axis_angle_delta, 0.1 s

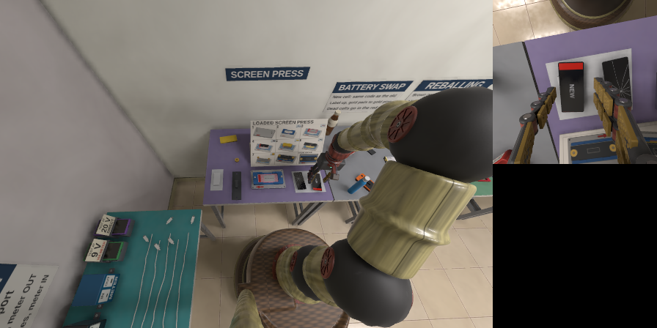R 401 -190 756, -1 0 -100, 17 99 0, 61. Camera 43 184 1505, 53 -4 -85, -8 -100 0

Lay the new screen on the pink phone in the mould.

position: -0.1 -0.7 -1.3; rotation: 0.06 0.19 -0.98 0.5; gripper: 6.1
